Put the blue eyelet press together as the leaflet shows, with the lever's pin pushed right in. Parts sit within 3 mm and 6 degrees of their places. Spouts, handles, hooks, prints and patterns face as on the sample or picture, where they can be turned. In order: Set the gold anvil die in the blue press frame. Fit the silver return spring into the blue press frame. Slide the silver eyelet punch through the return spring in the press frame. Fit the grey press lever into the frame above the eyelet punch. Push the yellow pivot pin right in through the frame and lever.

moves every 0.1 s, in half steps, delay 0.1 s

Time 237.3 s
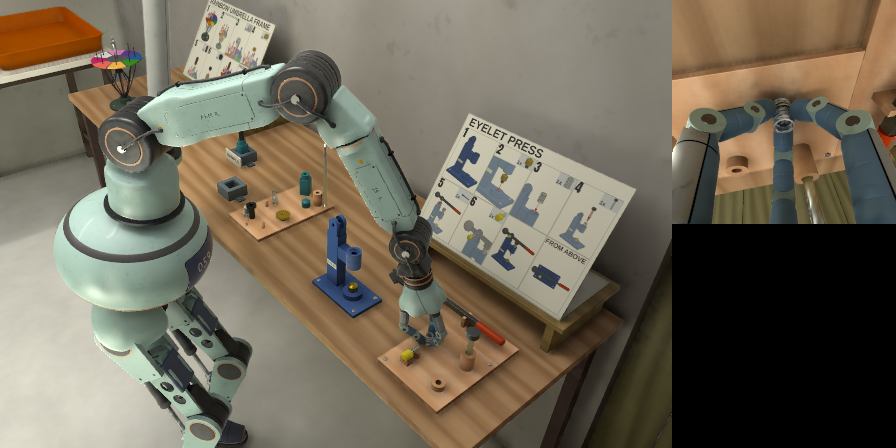C536 R554730472524597492597476507015t500484646i512507646m486507646e489601492

R500490500
R500482500
R500474500
R500472500
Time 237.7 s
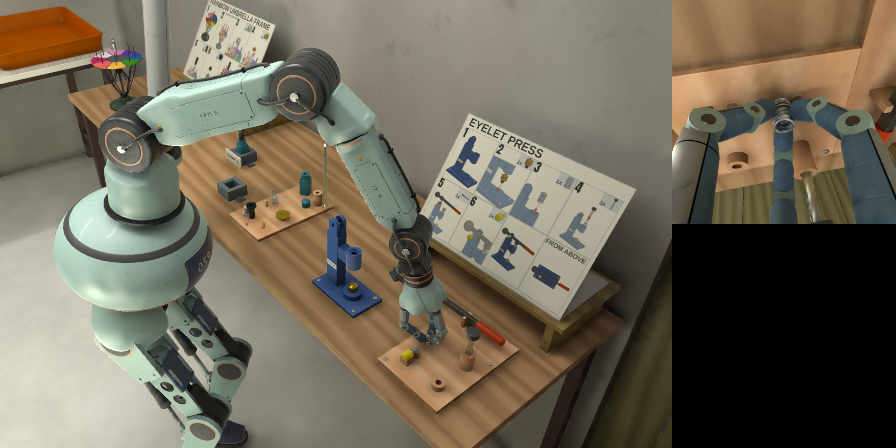C536 R554728472524597492597476507015t500484646i512507646m486507646e488600492

R500476500
R500484500
R500494500
hold
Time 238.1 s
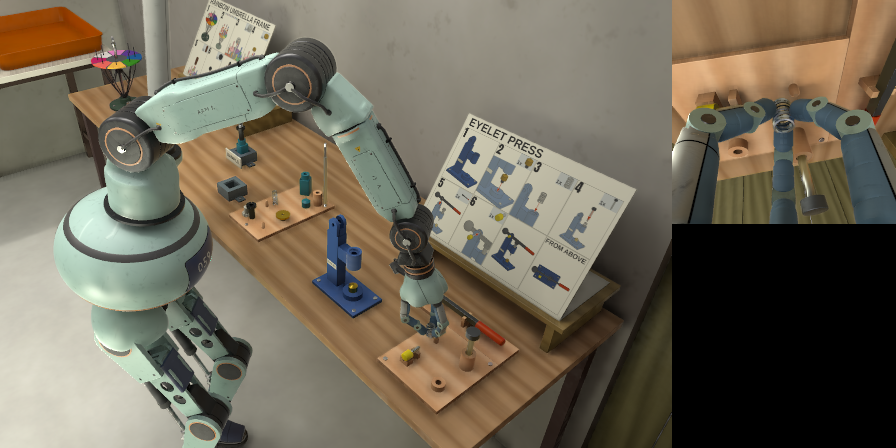C536 R553723472525597492597476507015t500484646i512507646m486507646e487596493

hold
R490492510501500501500
R476480524
R460466539501502504500
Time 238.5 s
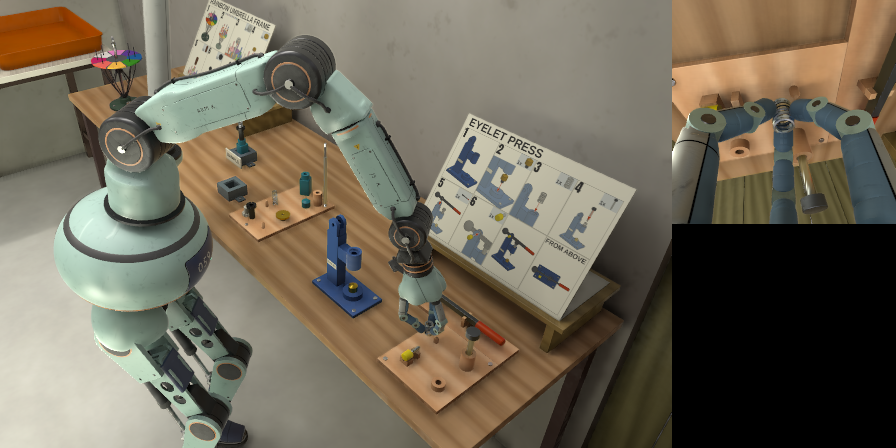C536 R552722473524597493597477507015t500484646i512507646m486507646e486595493

R448456553501502507500
R438448563501500507500
R431444567503500506500
R431442567501500504500
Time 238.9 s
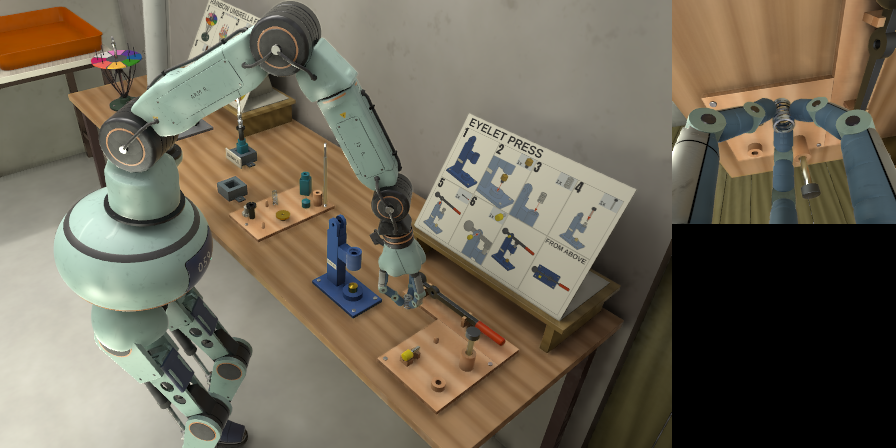C536 R540713485520598493598480506015t500484646i512507646m486507646e480583499

R431444567501498504500
R430444568501498504500
R431444567501498504500
R435452563501496501500
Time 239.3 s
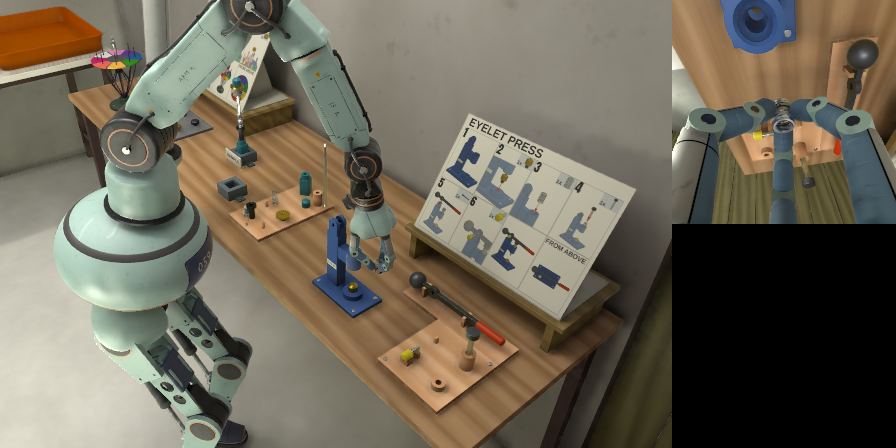C536 R525700500519598494598482507015t500484646i512507646m486507646e469568507

R444468554501496501500
R460490542501498504500
R476508527501498507500
R489512511
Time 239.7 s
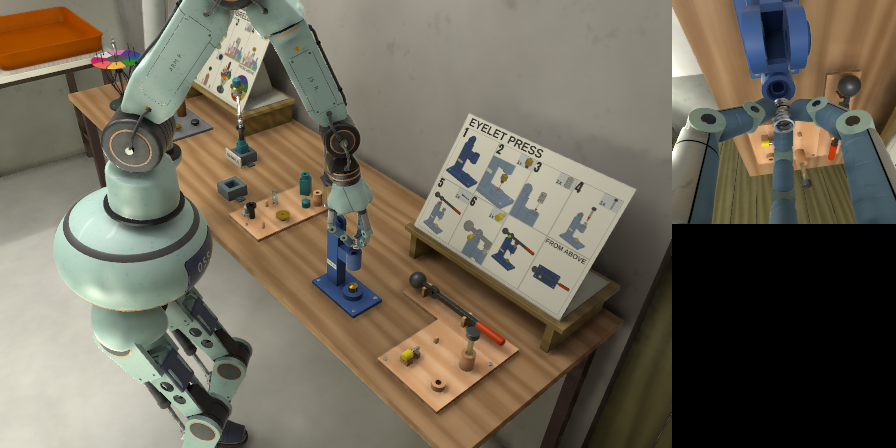C536 R514695510517598495598483509015t500484646i512507646m486507646e459560513

hold
hold
hold
R503506500
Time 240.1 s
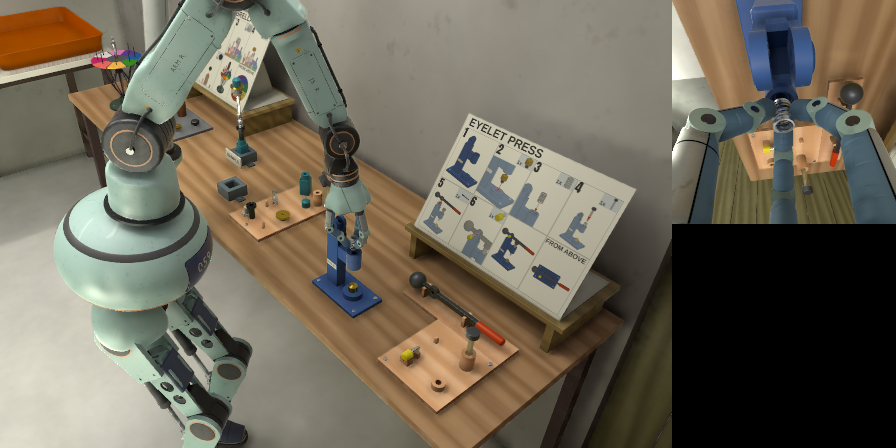C536 R513696511516599496598485509015t500484646i512507646m486507646e460560513

R503512500501500499500t500505498i495497498m504498499
R501514499
R500512500
R500508500
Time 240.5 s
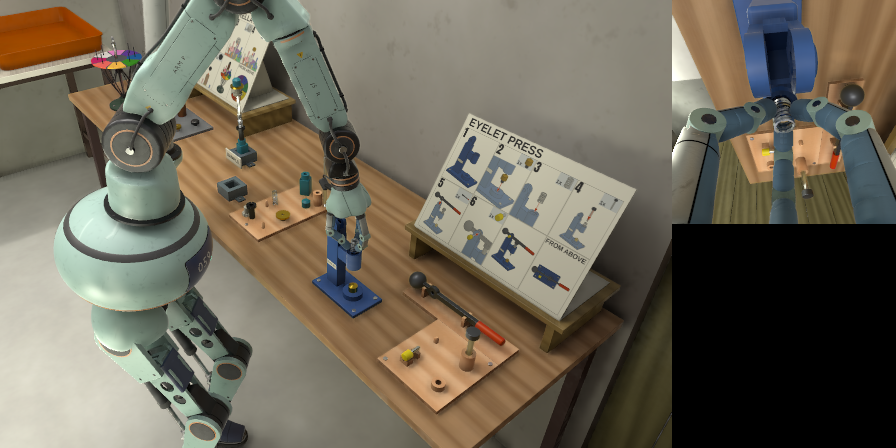C536 R514699511516599496598484509015t500484646i512508647m486507647e461561513

hold
hold
hold
Rt500502499i498498499m502499499
Rt500499500i499500500m501500500
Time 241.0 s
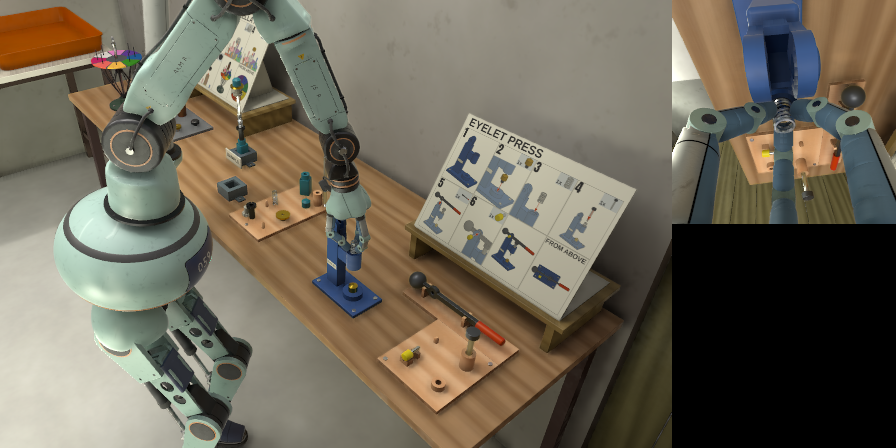C536 R514699511516599496598484509015t500484646i512508647m486507647e462562513

Rt500498500i502501500m498501500
Rt500496500i504502500m496502500
Rt500494500i507504500m494504500
Rt500496500i506503500
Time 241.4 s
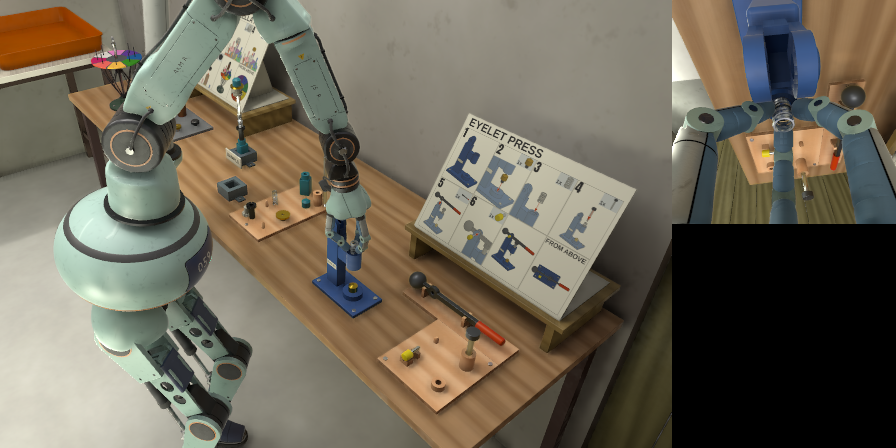C536 R514699511516599496598484509019t500482646i514509647m484508647e462562513

Rm497502500
Rt500499500m499501500
hold
hold
R499484499
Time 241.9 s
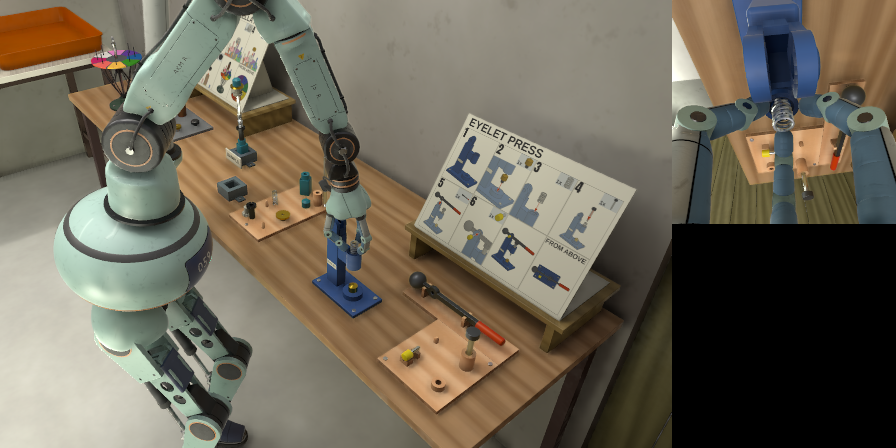C536 R514699511516599496598484509030t500477646i520512647m480512647e462562513

R499466493500502500500t500494501i505503500m495503500
R509452475499504501500t500493501i506503500m494503500
R525446454497506503500t500494500
R542450437497510503500
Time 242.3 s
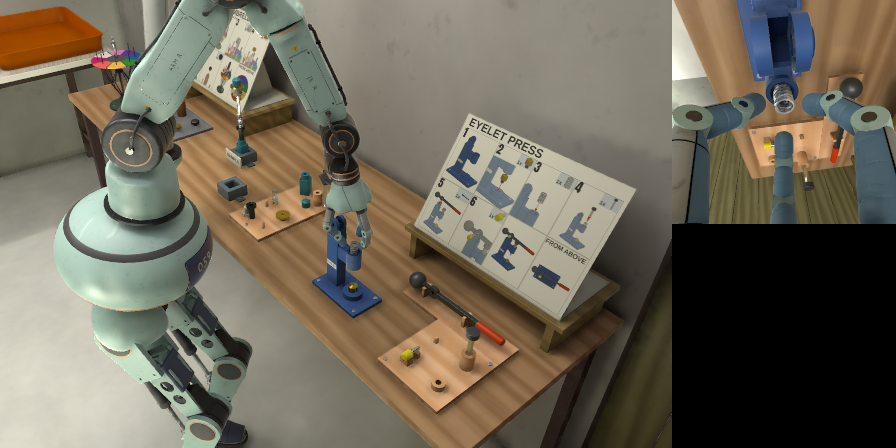C536 R514693508516599496598484508038t500472647i523514647m476514647e458559512

R553460426497510506500
R566474422497510508500
R575488422498508507500
R579500426498506507500
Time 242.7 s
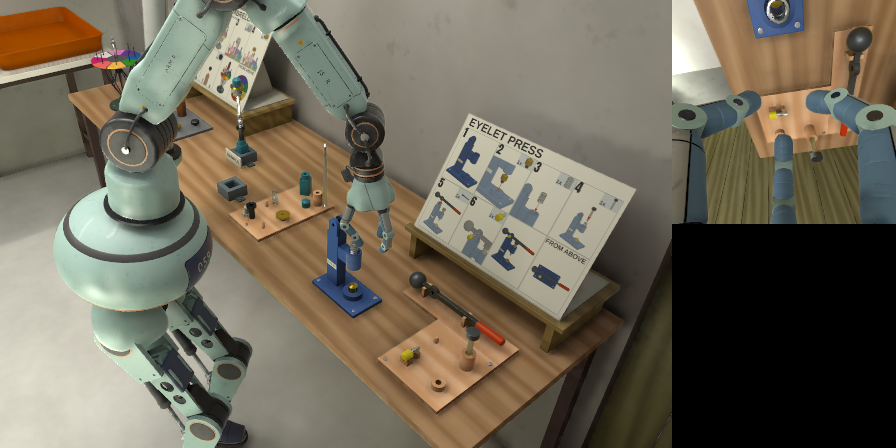C536 R525684493512599493599489501044t500470647i526515647m474515647e459560507

R580508430500506508500
R583516431501504507500
R584524432503502506500
R583530436504500504500
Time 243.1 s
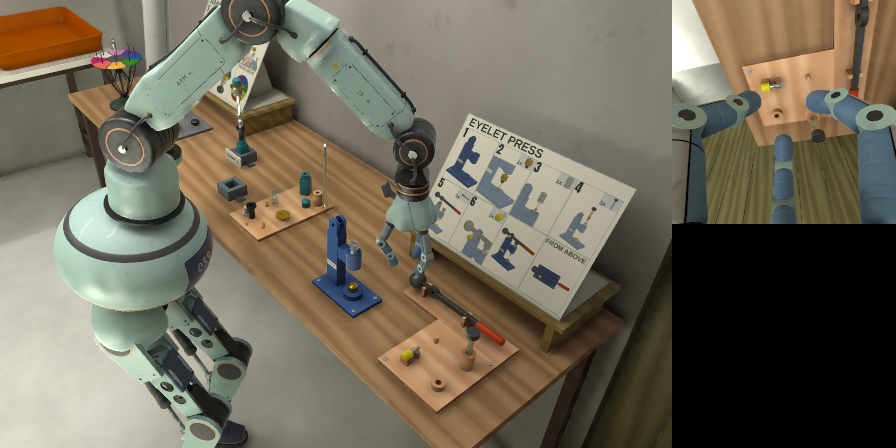C536 R542685478505600493600495497044t500470647i526515647m474515647e472572500

R581536440504498504500
R581542443504498501500
R580546445503498500500
R566544456503496497500
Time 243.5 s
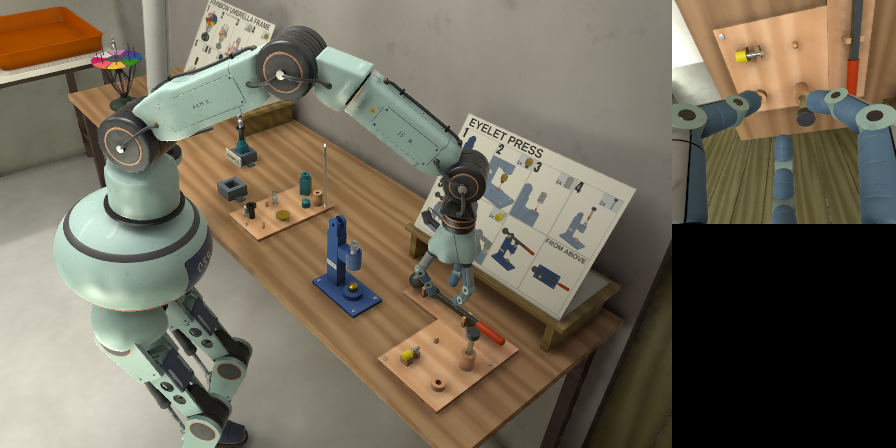C536 R559693464500600497600500497044t500470647i526515647m474515647e485594491

R550542465503496497500
R530538479501496499500
R514532492503496500500
R504516499
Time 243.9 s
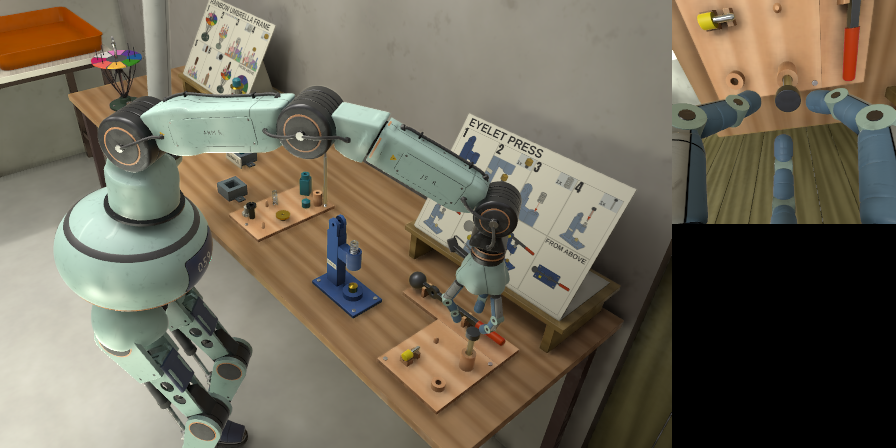C536 R570702457500600499600500500044t500470647i526515647m474515647e492616486

hold
hold
R501500501
R503502500
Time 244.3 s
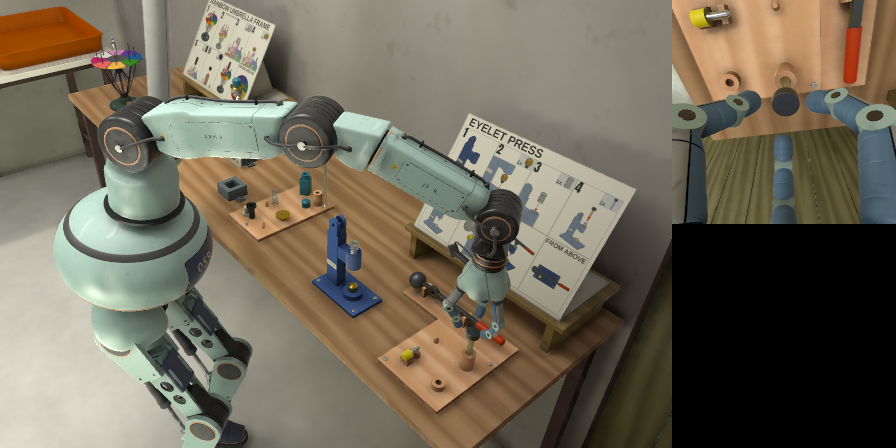C536 R571704456500600500600500501044t500470647i526515647m474515647e492619485

R503512500
R503520497
R503524500
R501526499
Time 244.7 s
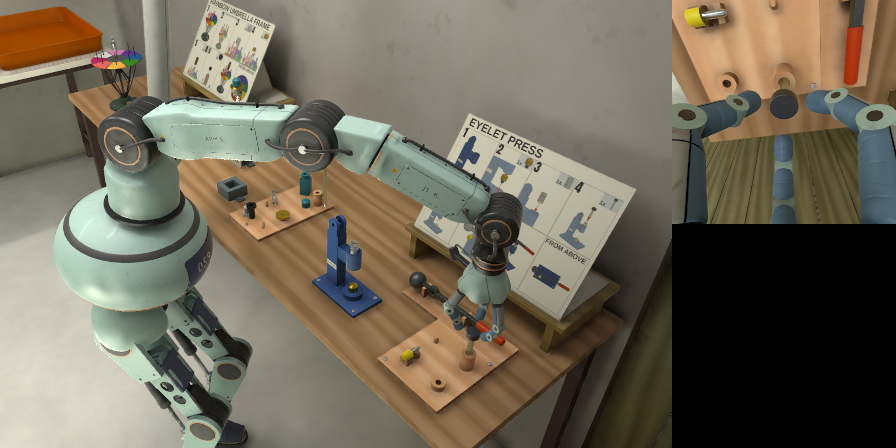C536 R571706456500600500600500501044t500470647i526515647m474515647e493621485

R501522499
R500520500
hold
hold
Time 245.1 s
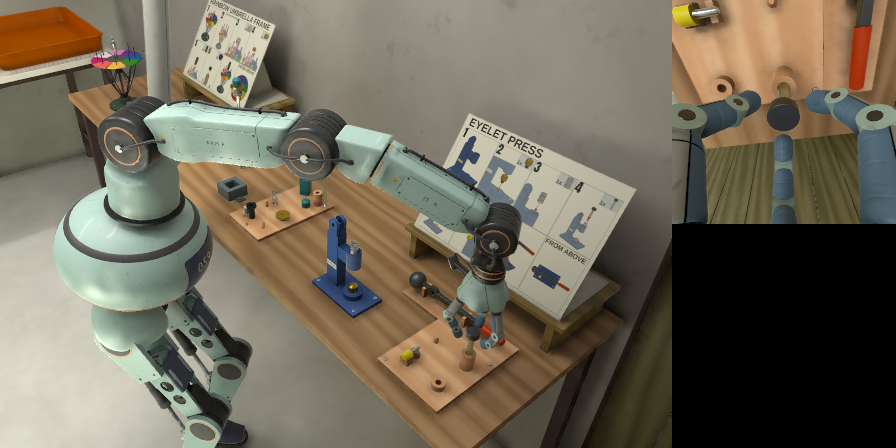C536 R572711456500600500600500501044t500470647i526515647m474515647e493625485

R500500500t500505500i495497500m505497500
hold
Rt500505500i495497500m505497500
Rt500505500i495497500m505497500
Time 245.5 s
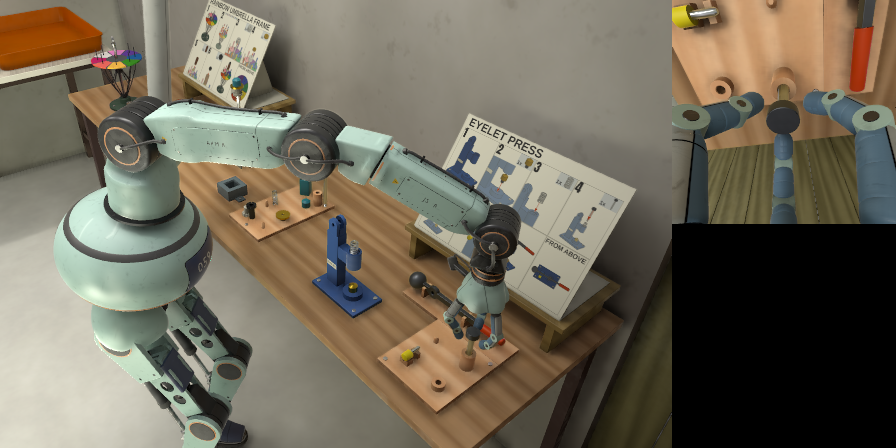C536 R572712456500600500600500501037t500473647i523513647m477513647e493625485

Rt500505500i495497500m505497500
Rt500505500i495497500m505497500
Rt500505500i494497499m506497499
Rt500502499i496498498m503498498
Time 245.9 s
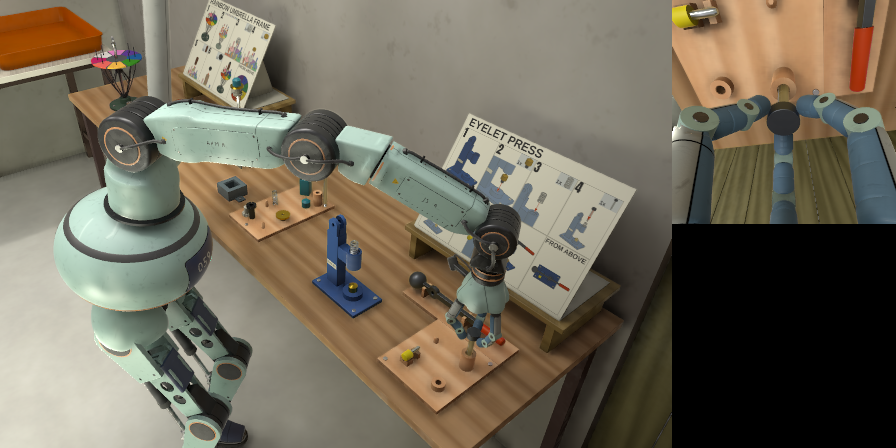C536 R572712456500600500600500501025t500479647i518510647m482510647e493625485

Rt500505497i493496496m507496496
Rt500508496i489494494m511494494
Rt500509496i488493494m512494494
hold
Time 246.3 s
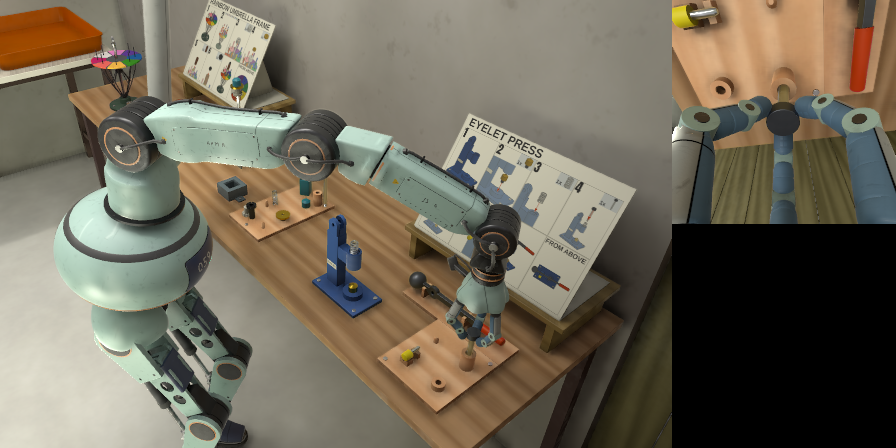C536 R572712456500600500600500501023t500480646i516509647m483509647e493625485

hold
R500492500
R500482500
R500466500
R500454500
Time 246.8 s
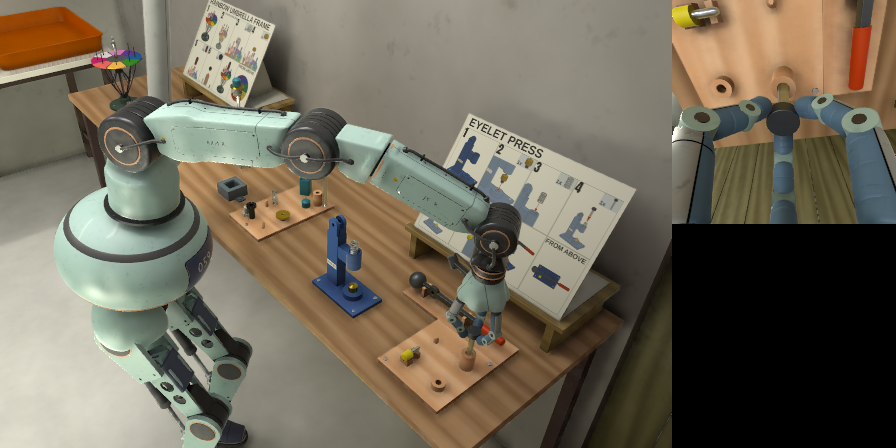C536 R572710456500600500600500501023t500480646i516509647m483509646e493624485

R500448500
R500454500
R500472500
R500490500
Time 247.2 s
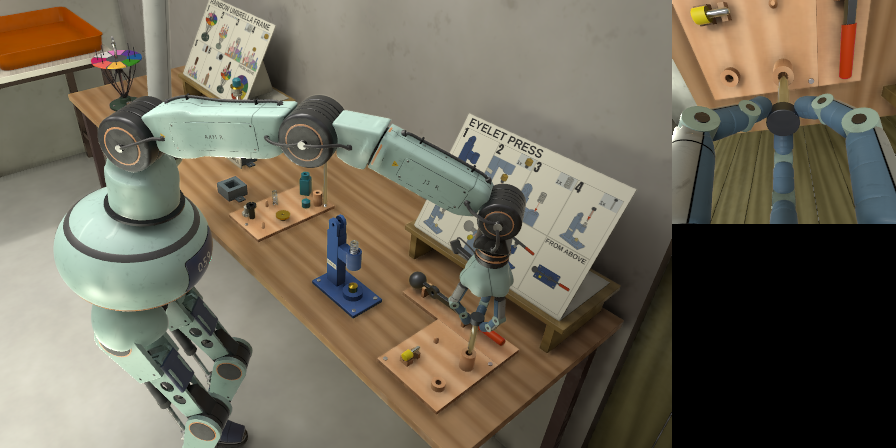C536 R572700456500600500600500501023t500480646i516509647m483509646e492618485

hold
hold
R489492511500502503500
R476484524500502506500
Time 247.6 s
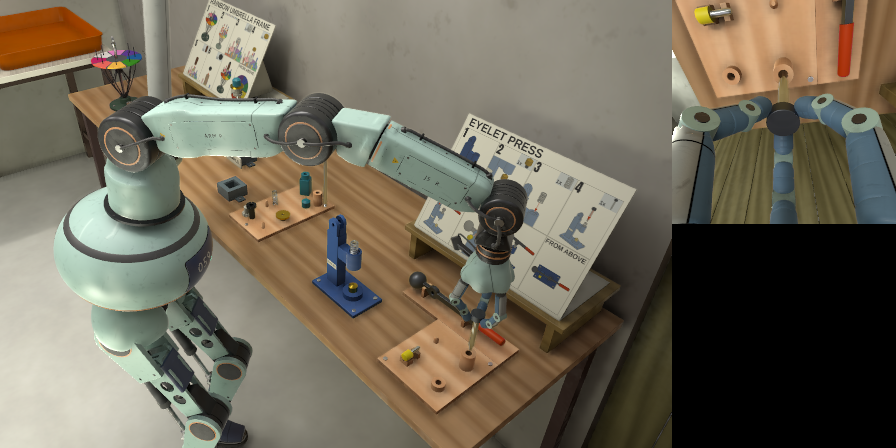C536 R572699456500600500600500501023t500480646i516509647m483509646e492618485

R460474539501502507500
R444468552503504509500
R434460561501504507500
R428456567500502506500
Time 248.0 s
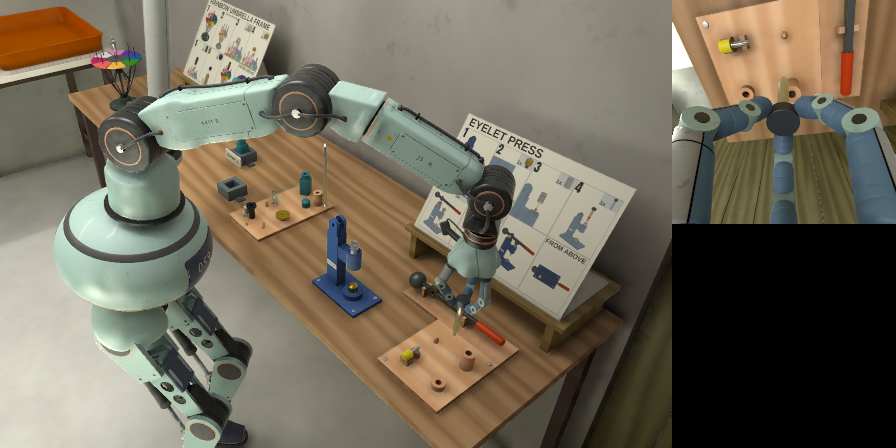C536 R563695464496600501600504498023t500480646i517509647m483509646e489603489

R427456568500502506500
R425456570
R425456570
R425456570500502500500
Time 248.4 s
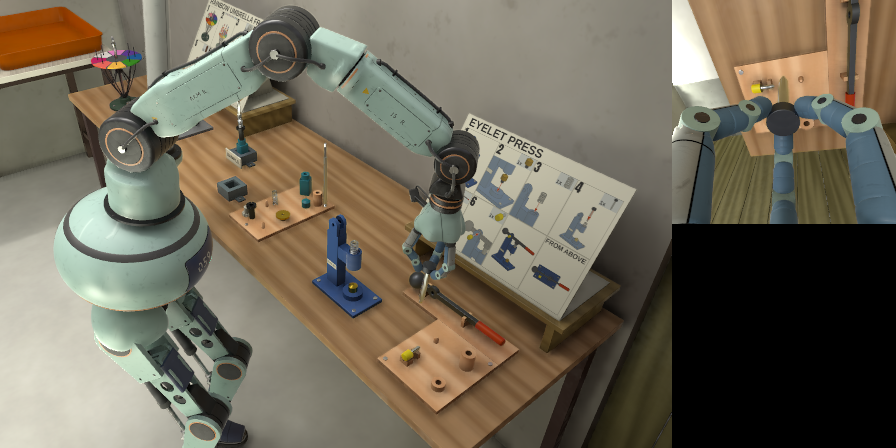C536 R547686479493600501600507497023t500480646i517509647m483509646e479581498

R425456570499500499500
R425454570499498496500
R427456568499498493500
R427458568499498493500
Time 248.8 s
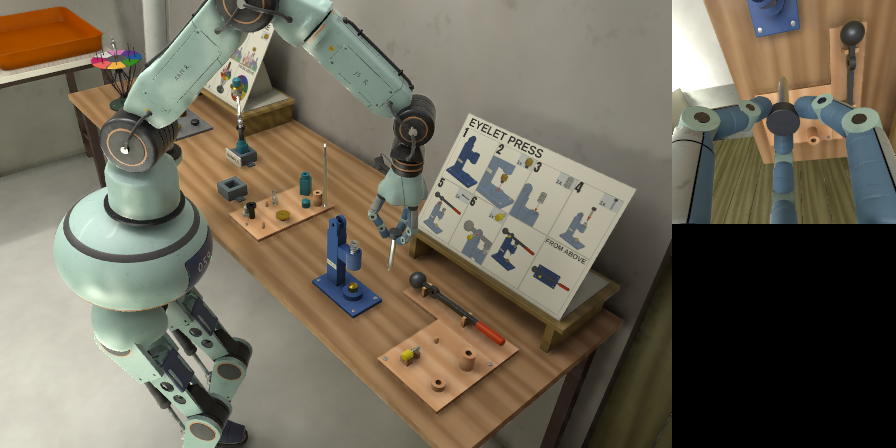C536 R531677494496600500600504497023t500480646i517509647m483509646e465565506

R433466563500496494500
R443478553501496496500
R460496536
R477510522
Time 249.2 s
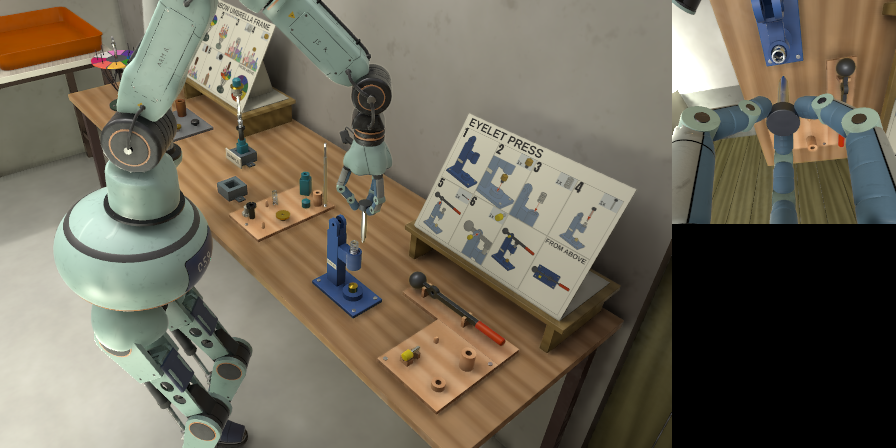C536 R517670507501600499600499499023t500480646i517509647m483509646e449554512

R491510511
R497504503
Ri488494495m511493495
hold
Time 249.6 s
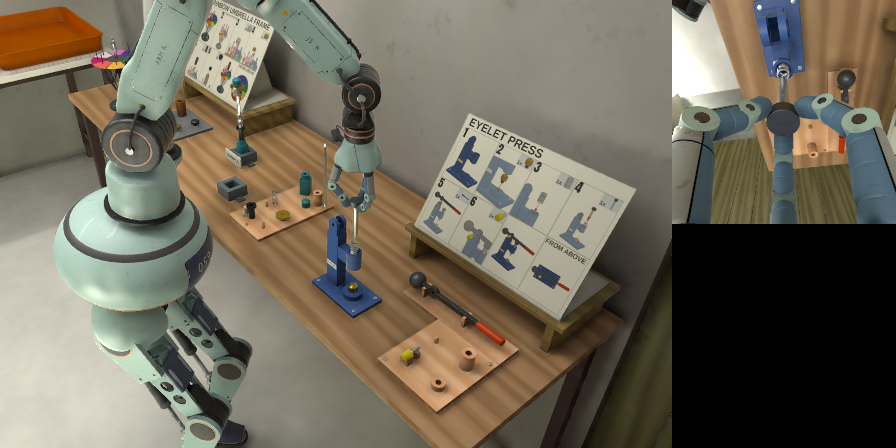C536 R514671511501600499600499500023t500480646i517509647m483509646e447553513

R500500500
R500512500
R501522499
R501528499
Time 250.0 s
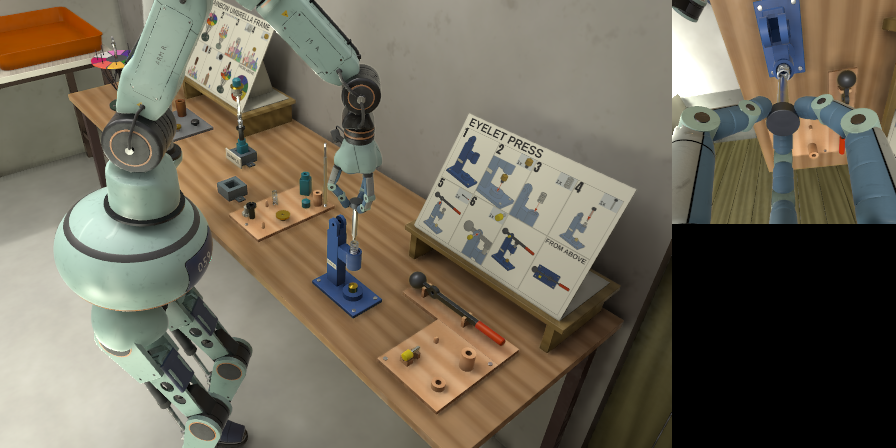C536 R513672510501600500600499500023t500480646i516509647m483509647e448553513

R500532500
R500532500
R500532500
R499532499
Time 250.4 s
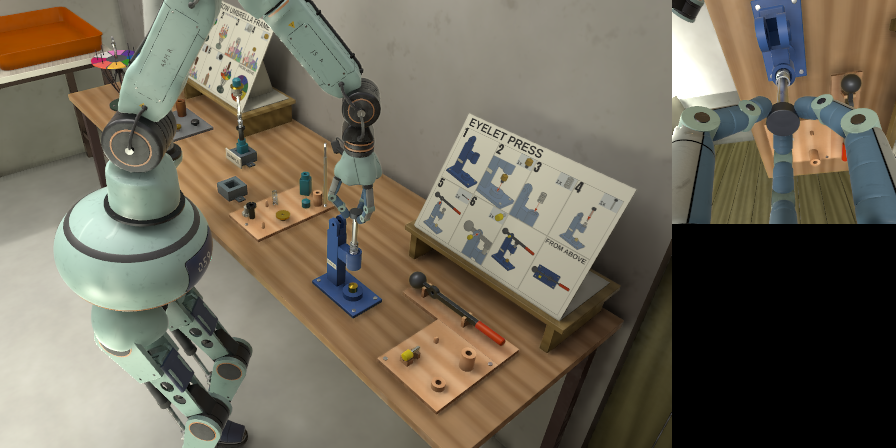C536 R514679510501600500600499500023t500480646i516509647m483509647e452556513

R499532499
R500534500
R500538500
R500540500
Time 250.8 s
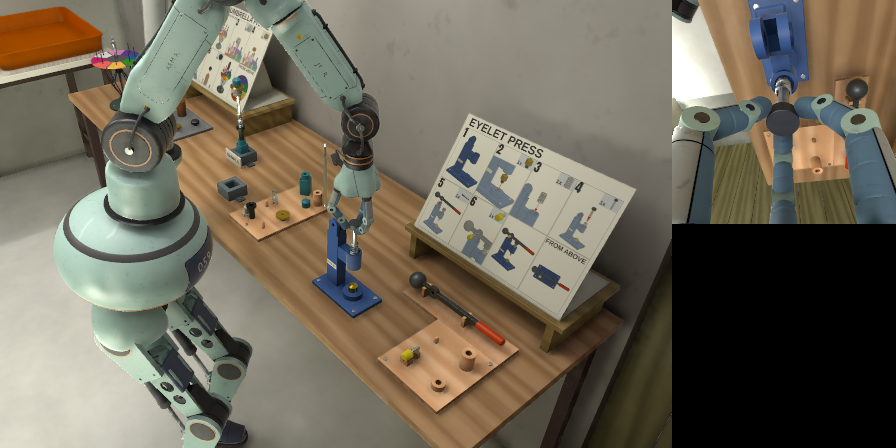C536 R514686510501600500600499500023t500480646i516509647m483509647e457559512

R500538500
R500532500
R500522500
hold
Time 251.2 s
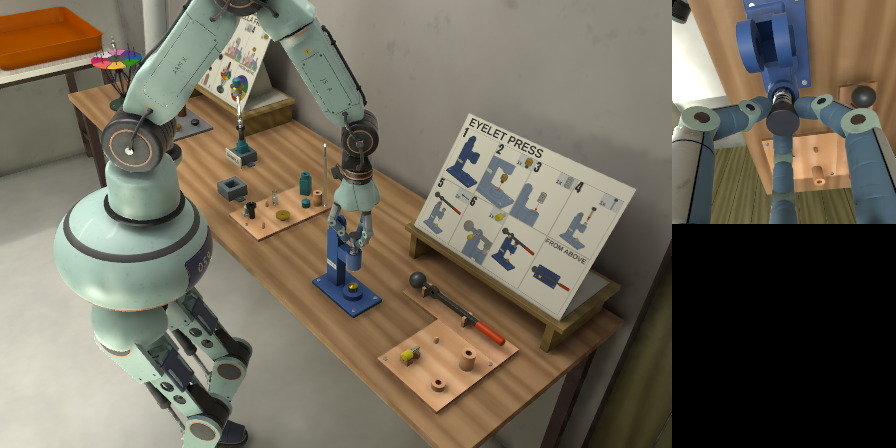C536 R514695510501600500600499500023t500480646i516509647m483509647e463562512

R500502500
hold
Ri489493494m512494494
Rt500506498i492495496m509496496
Rt500502499i497498499m503498499
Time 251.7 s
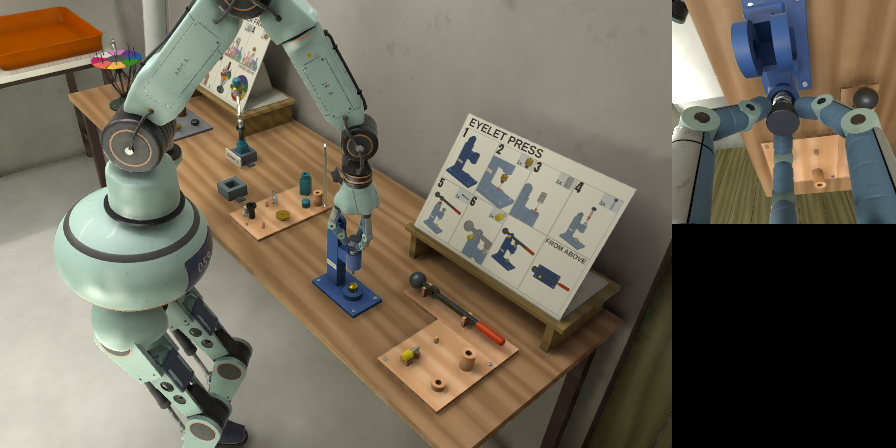C536 R514696510501600500600499500023t500480646i516509647m483509647e464563512

Rt500499500i501501500m499500500
Rt500497500i502502500m497501500
Rt500495500i504503500m496503500
Rt500493500i508505500m493505500
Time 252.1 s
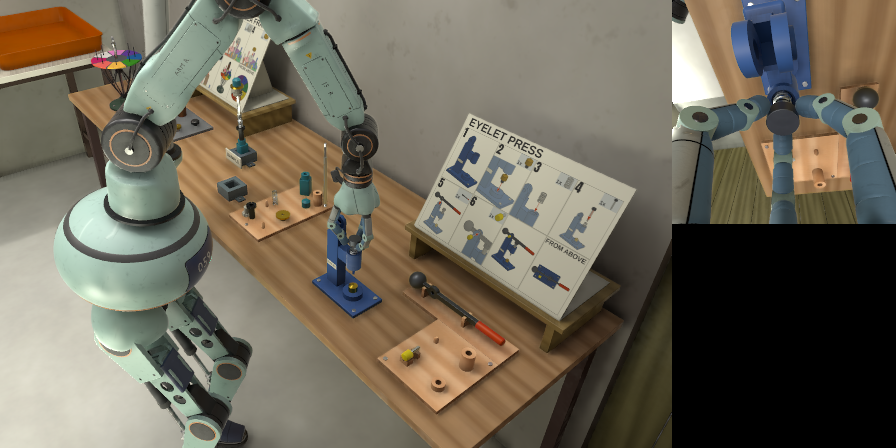C536 R514696510501600500600499500027t500478647i518510647m481510647e464563512

Rt500496500i506503500m495504500
hold
hold
hold
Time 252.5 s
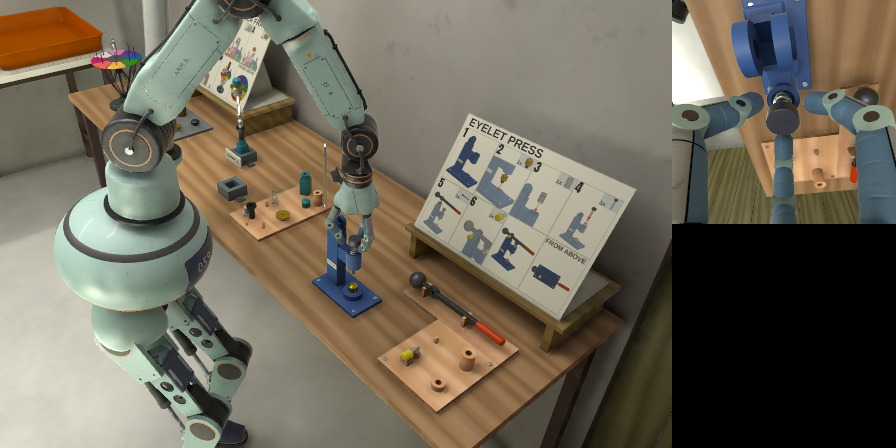C536 R514696510501600500600499500040t500472647i524514647m475514647e464563512

R500486500501498499500
R506468497
R521454490499494496500
R543452486497488494500
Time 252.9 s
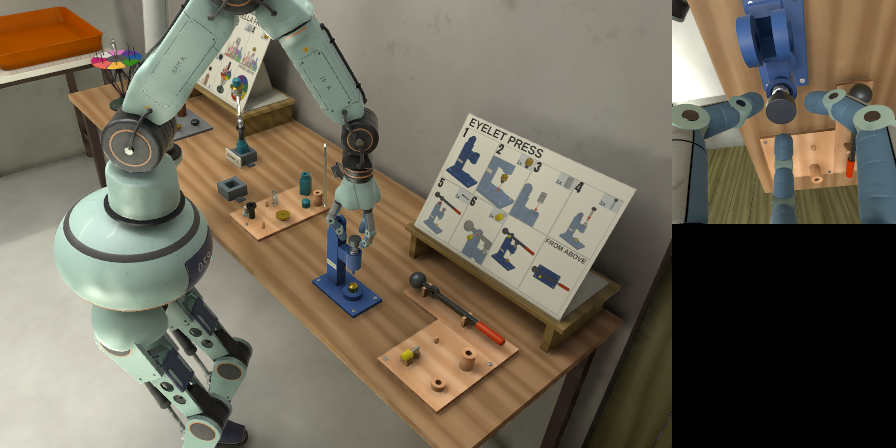C536 R515692510502600500600498501040t500472647i524514647m475514647e461561512

R571464481499480493500
R591486479499476493500
R596508479499474496500
R594524482499472499500
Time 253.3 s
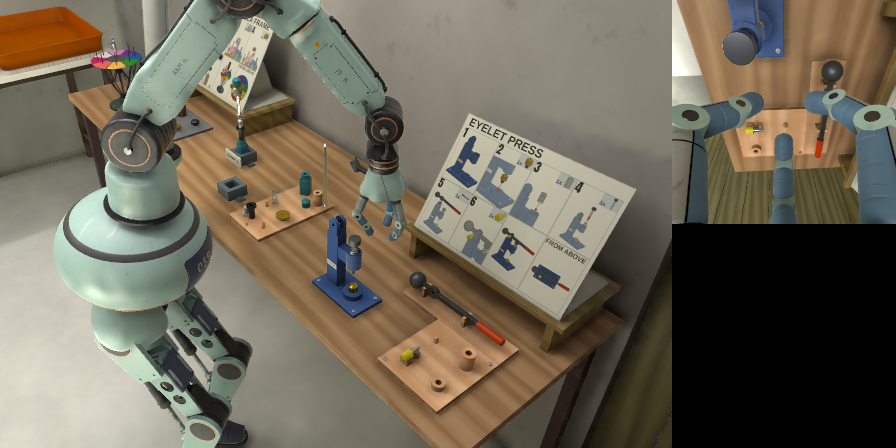C536 R531685506507600499599494516040t500472647i524514647m475514647e463563511

R588544484497472500500
R582560487497472503500
R574572490499472504500
R565578490500472503500
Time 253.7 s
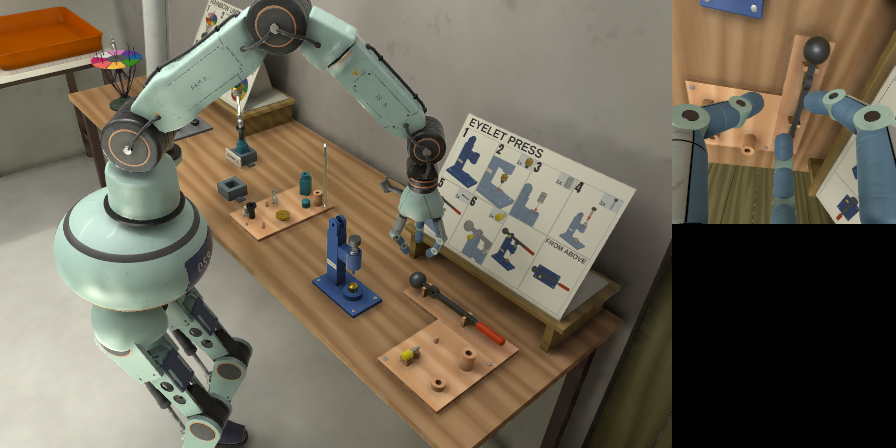C536 R549695502504600499593496536040t500472647i524514647m475514647e478577509

R562582490500472503500
R561580491500472503500
R550572494500476500500
R537564495500480500500
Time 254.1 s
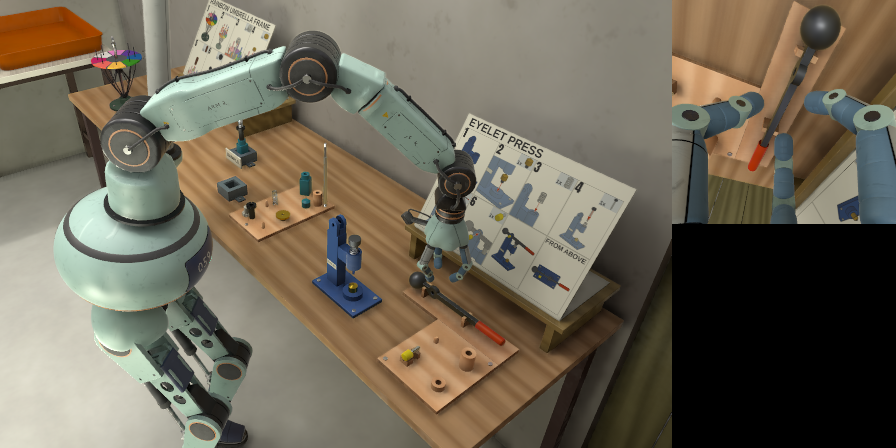C536 R563712500501600500584499555040t500472647i524514647m475514647e491598507

R520548497500486500500
R507536499500490500500
R501516499
R500506500500498500500
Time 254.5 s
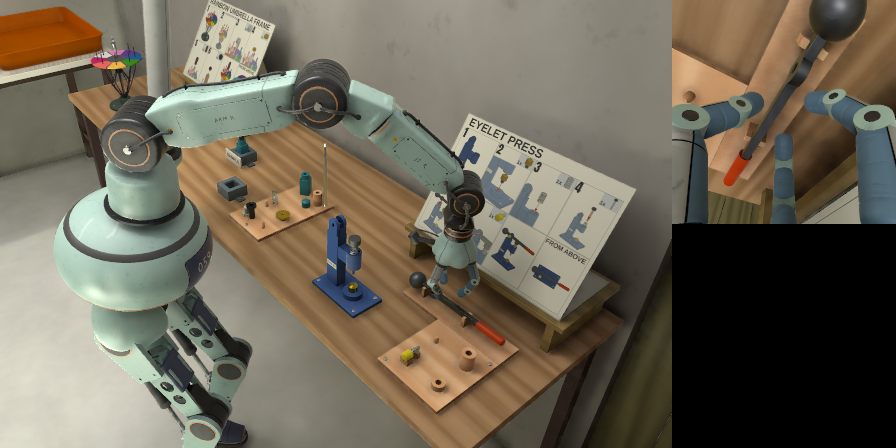C536 R567722500500600500578500563040t500472647i524514647m475514647e495611507

hold
hold
R501514501500502500500
R503528503
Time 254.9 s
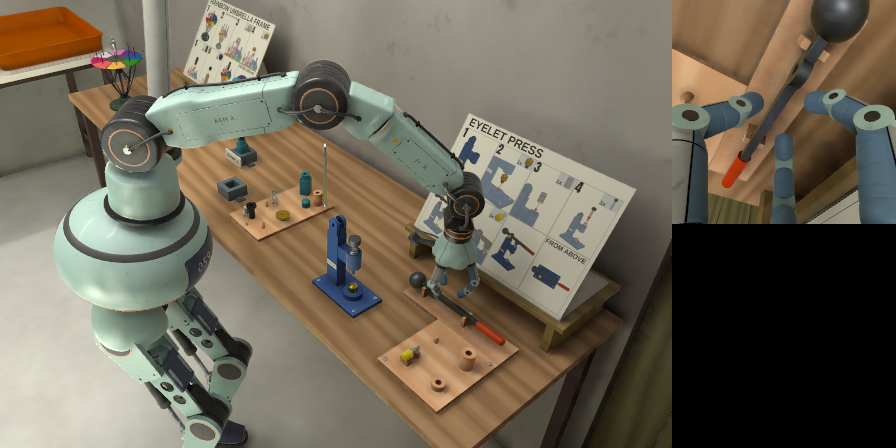C536 R567722500500600500578500563040t500472647i524514647m475514647e495611507

R501534501
R500528500
R500518500
hold
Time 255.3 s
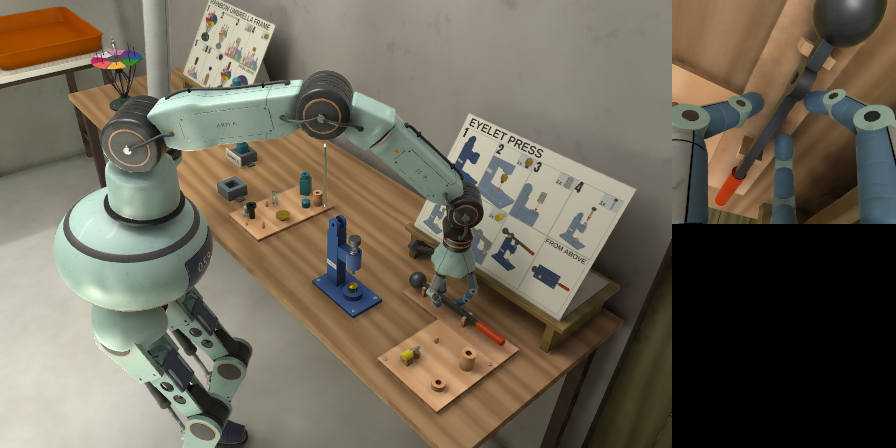C536 R567729500500600500578500563040t500472647i524514647m475514647e497616507

hold
Rt500505500i494497499m505497499
hold
Rt500505500m505497500
Rt500505500i496497500m504498500
